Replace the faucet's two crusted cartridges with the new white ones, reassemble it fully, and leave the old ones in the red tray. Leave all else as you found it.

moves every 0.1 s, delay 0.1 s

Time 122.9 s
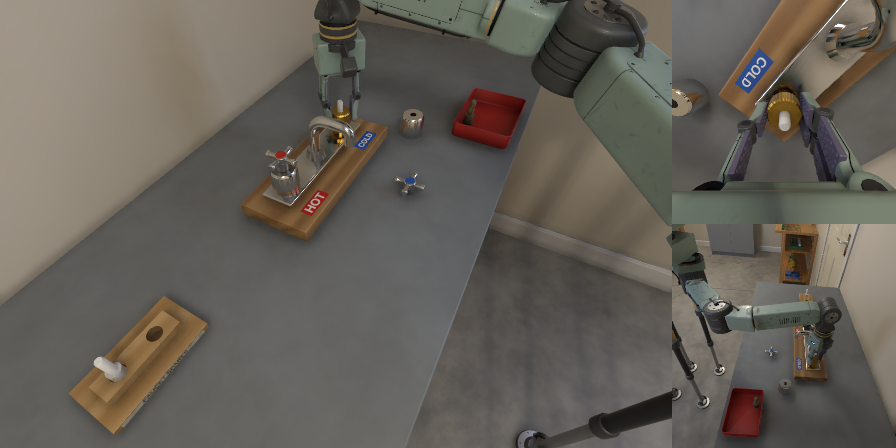C550 R499602408500600500400500498039e577553365

R499500499500558500500
R499500499500559500500
R499500500500558500500
R499500500500557500500
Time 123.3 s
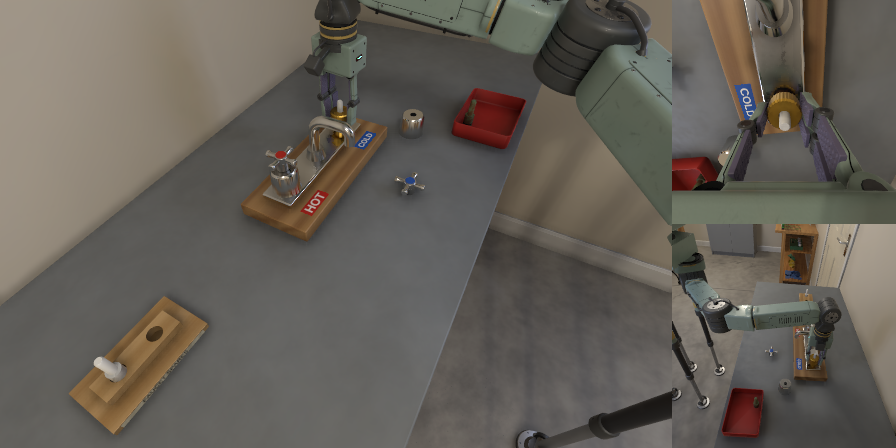C550 R499602408500600500432500574038e577553365

R499500500500558500500e499501500
R498500500500558500500
R498500500500558500500
R498500500500558500500
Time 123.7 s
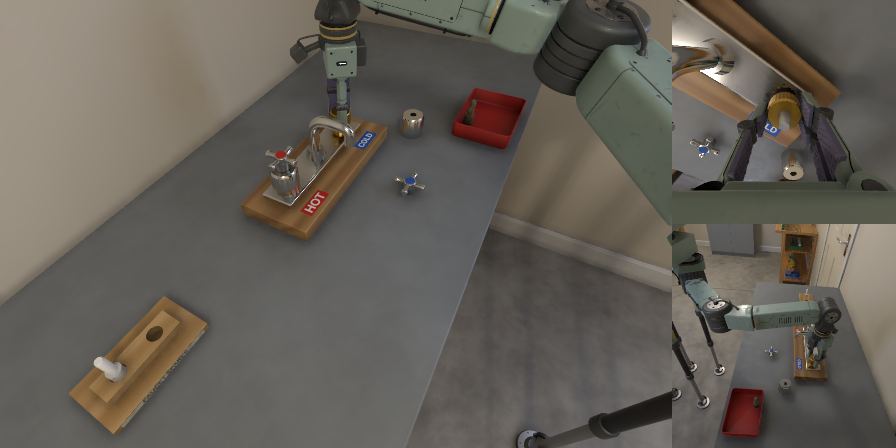C550 R499602408500600500510500600038e577553365

R498500500500558500500
R498500501500559500500
R498500501500558500500
R498500501500559500500
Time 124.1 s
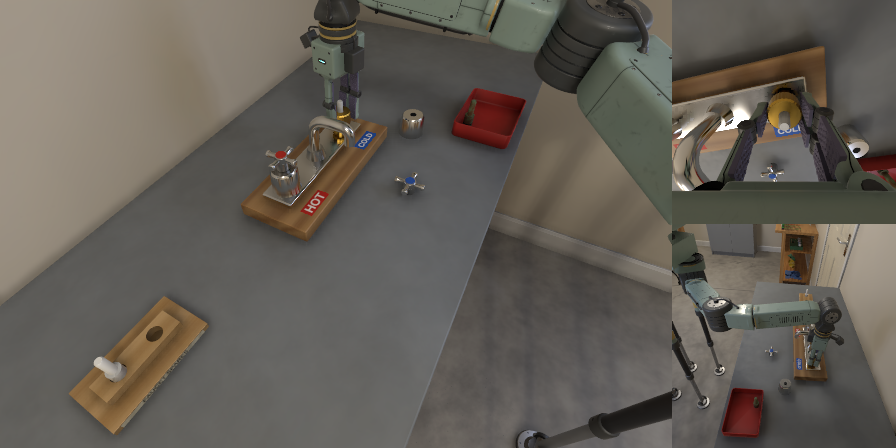C550 R499602408500600500581500559038e577552365

R499500501500559500500e500501500
R499500501500557500500
R499500501501558500500
R499500501500559500500
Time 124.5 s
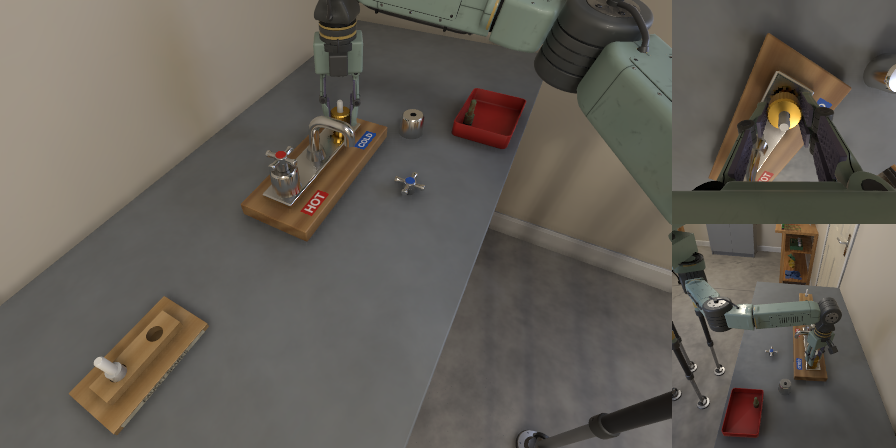C550 R499602408500600500598500480038e577551365

R499500501500559500500
R499500501500558500500
R500500501500559500500
R500500501500554499500
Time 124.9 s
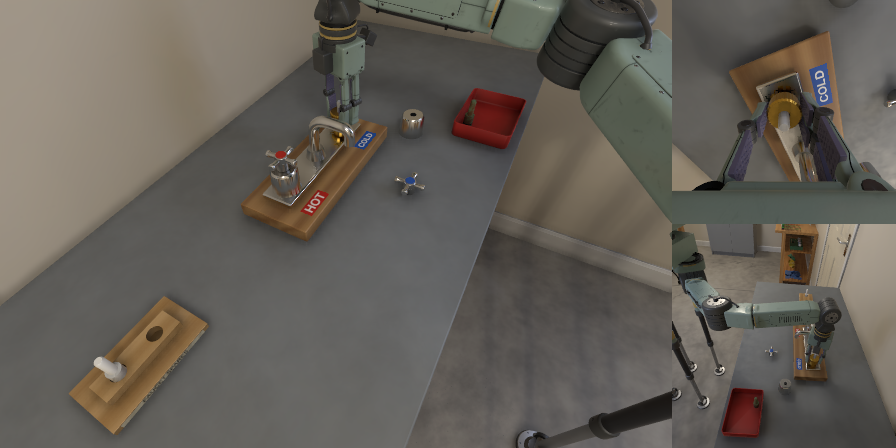C550 R499602408499600500550500413038e577550364

R500500501500536499500
R499500500500515500500
hold
hold
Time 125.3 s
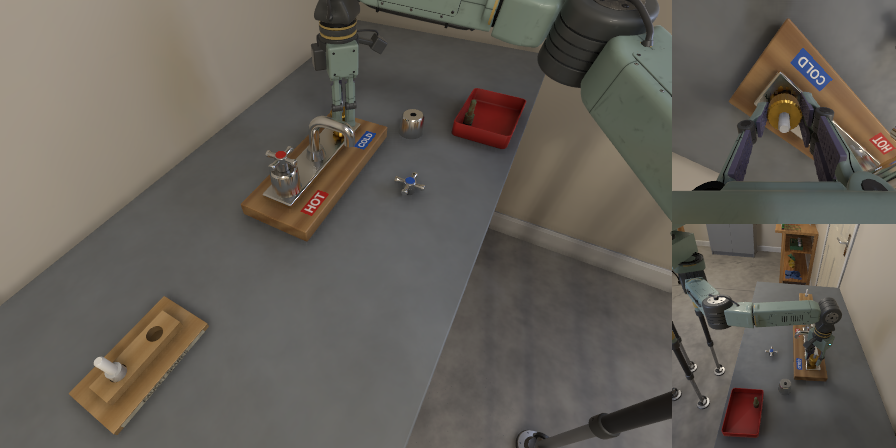C550 R499602408501600500520500402038e577549364

R498500500500515501500
R498500500500527501500
R498500501500522501500
hold
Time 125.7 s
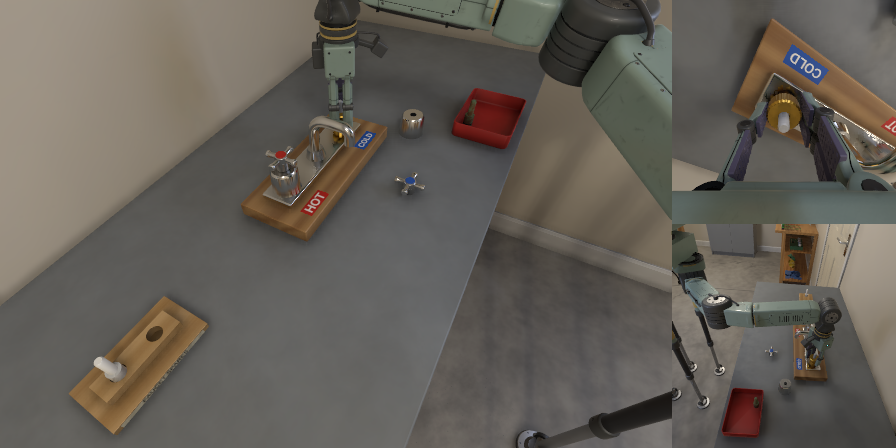C550 R499602408500600500497500400039e577549364

R499500500500503500500
hold
R500500500500501500510
R500500500500500500508
R500500500500495500500
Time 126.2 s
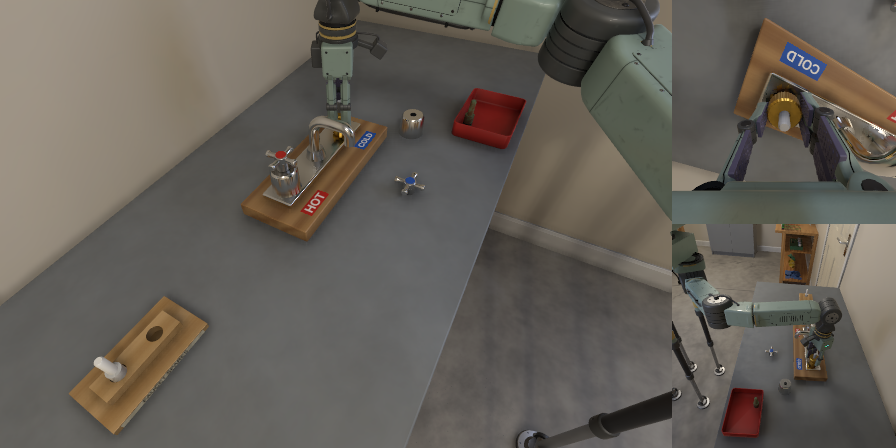C550 R499602408500600500495500400040e577549364

R500500500500475500500
R500500500500455500500
R500500500501443500500
R500500500501441500500
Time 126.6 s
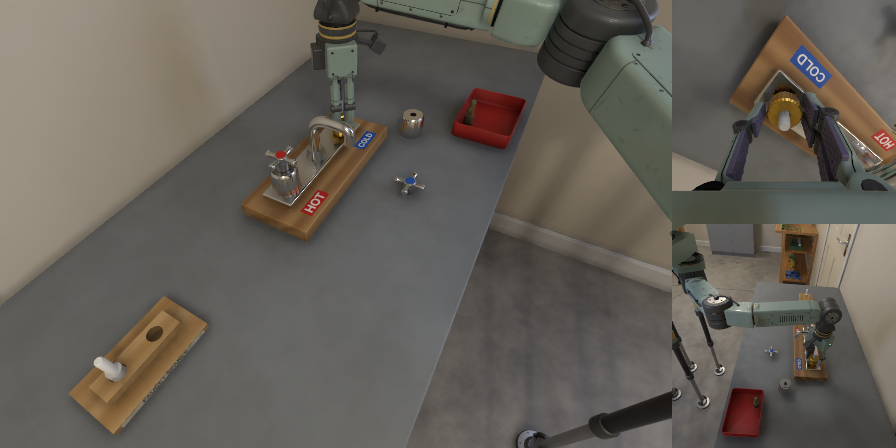C550 R498602408500600500538500407047e577550364

R500500500500440500500e499507501
R500501500499444500500
R499501500500464500500
hold
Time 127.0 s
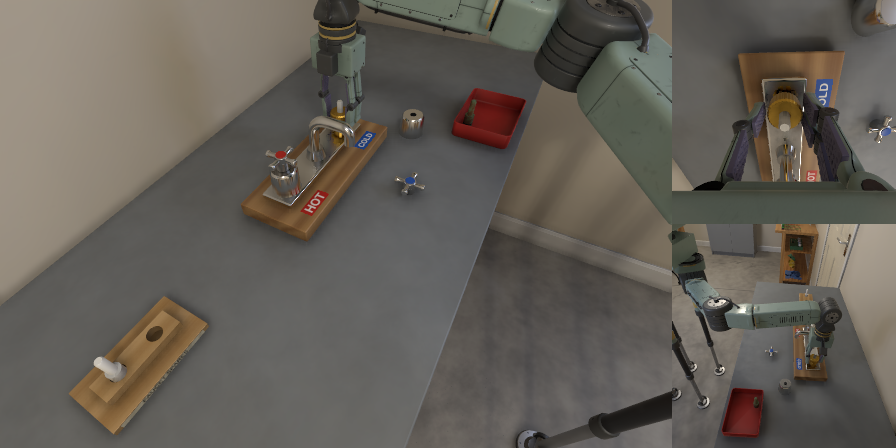C550 R498602408500600500593500463047e577552365

hold
hold
R500500500500501500483
hold
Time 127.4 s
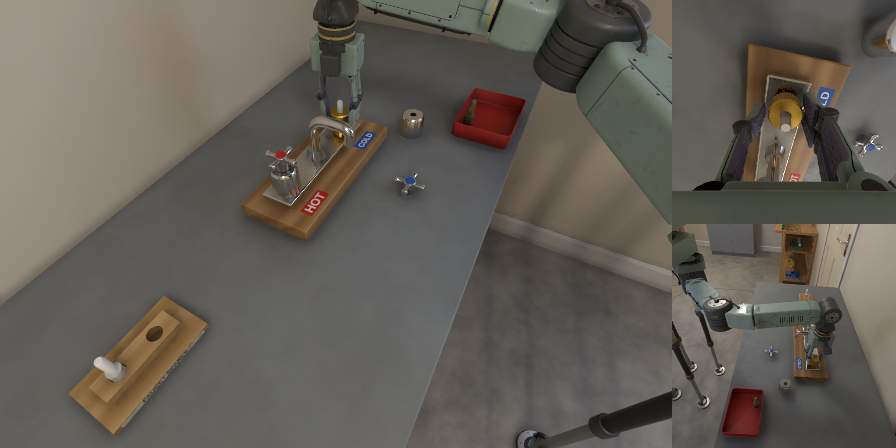C550 R498602408500600500595500468046e577552365

R500500500500504500500
R500500500500509501500
R499500500500520501500
R499500500500529500500
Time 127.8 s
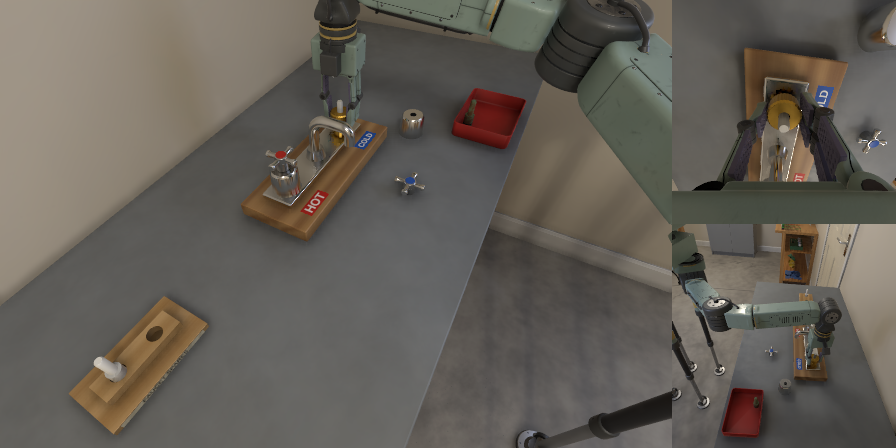C550 R499602408500600500589500455039e577551365

R498500500500523500500
hold
hold
hold
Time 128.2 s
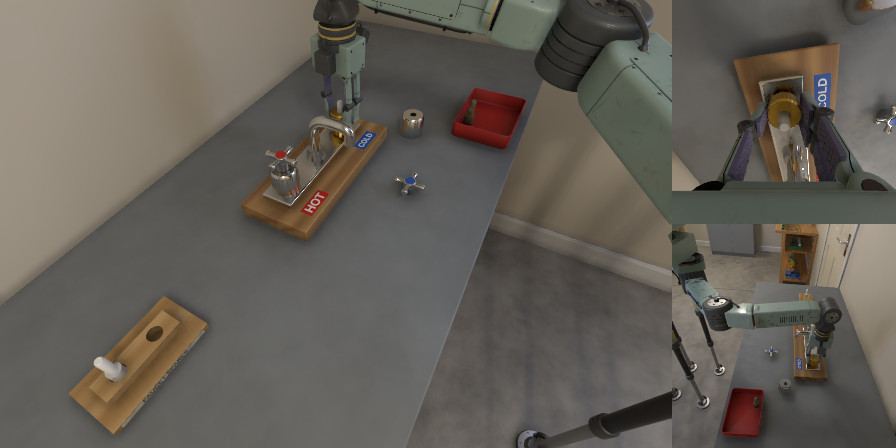C550 R499602408500600500579500439039e577551364

R499500501500502500528
hold
hold
R500500500
hold
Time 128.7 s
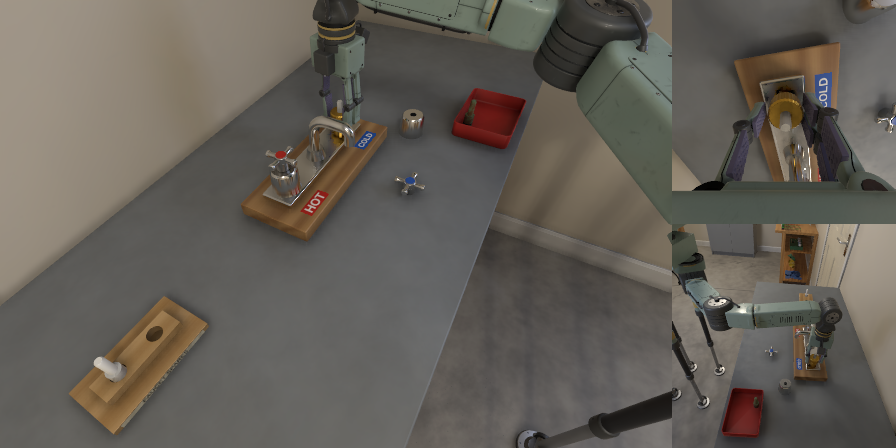C550 R498602408500600500578500438054e576551364

hold
hold
hold
R500496500
R500489500
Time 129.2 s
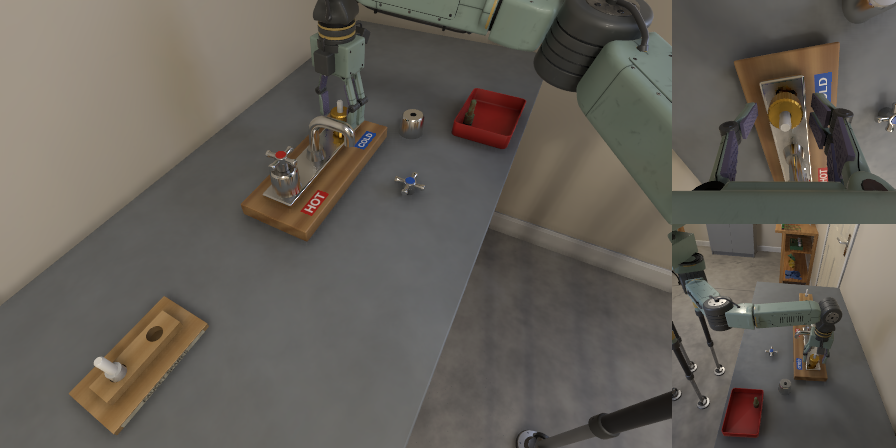C550 R498602408500600500578500438067e577551364

R500478500
R500469500
R508470502
R523478505
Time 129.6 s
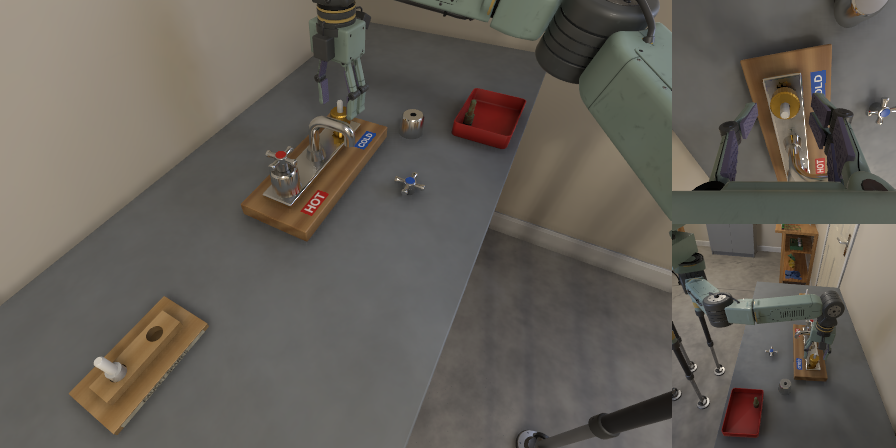C550 R498592408500600500578500438067e576545363

R538491509
R546501511
R551509512
R552514512
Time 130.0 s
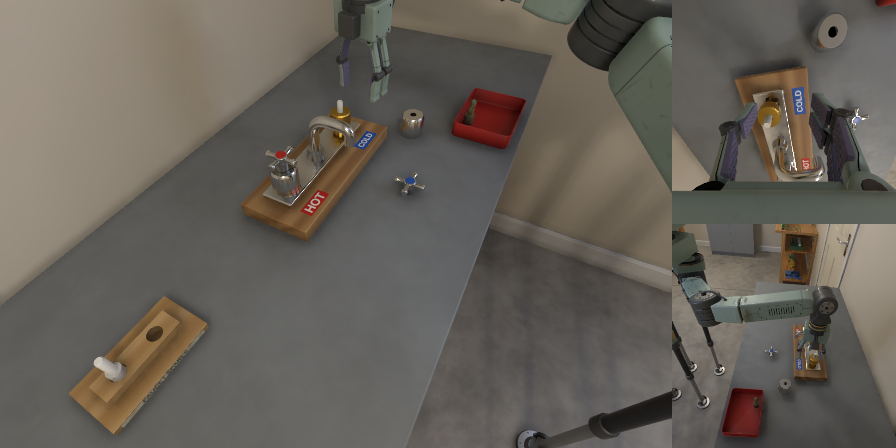C550 R515589412500600500578500438067e592545364

R548518512
R542522510
R533524508
R520522505
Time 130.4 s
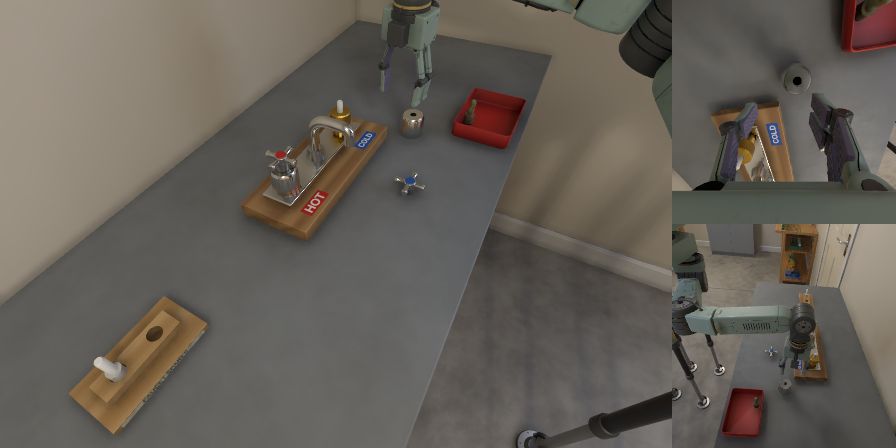C550 R534597416500600500578500438067e606549363

R509516502
R502507500
R501501500500500500500
hold
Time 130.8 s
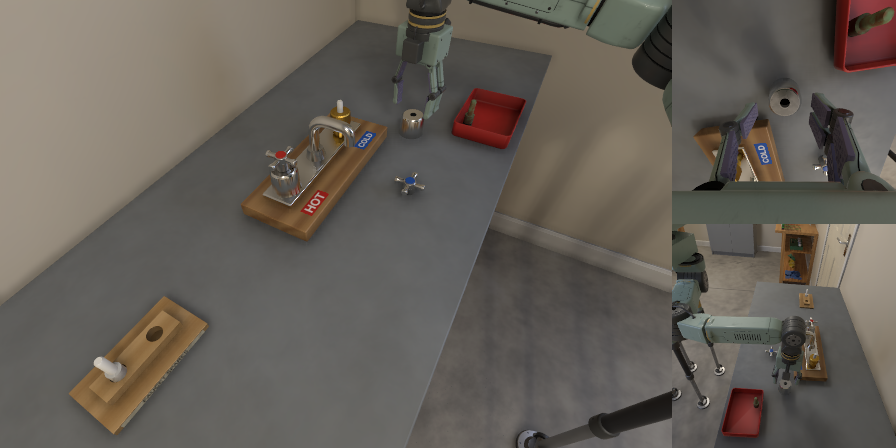C550 R537603417500600500578500438067e609551363

hold
R500508501
R500516501
R500523501
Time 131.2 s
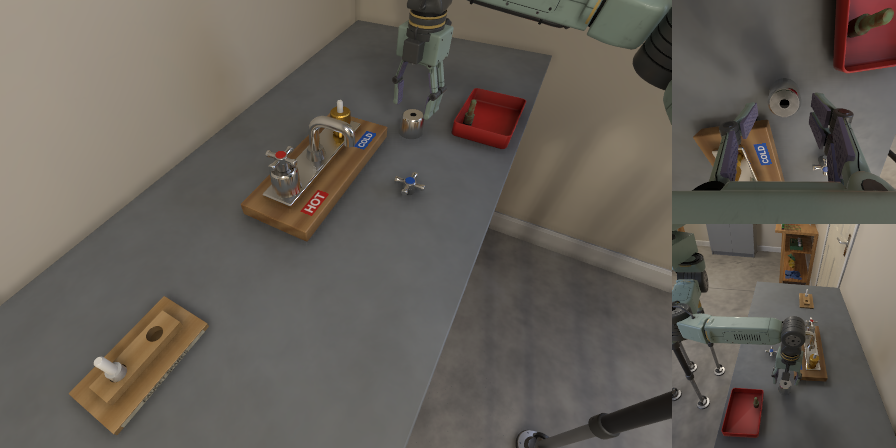C550 R538605418500600500578500438067e609553363

R500524500
R500519500
R500511500
hold
